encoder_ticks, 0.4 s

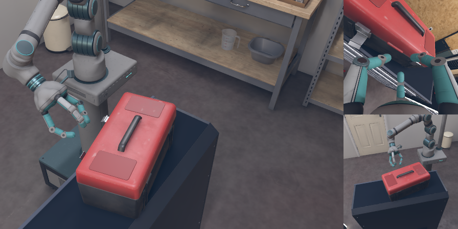R joints 70 1 13 90 58 67 -17, 385 -463 172, 82 3 -58, 18 -96 21, 61, tips 0 -40 179, 35 20 179, -34 20 178. Camera 1080 -1106 1113, -34 64 -69, 85 52 5
2842,2062,2201,3074,2703,2811,1856,61,0,-40,179,35,20,179,-34,20,178

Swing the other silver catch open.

2836,2200,2186,2927,2709,2810,1874,60,0,-40,179,35,20,178,-35,20,179
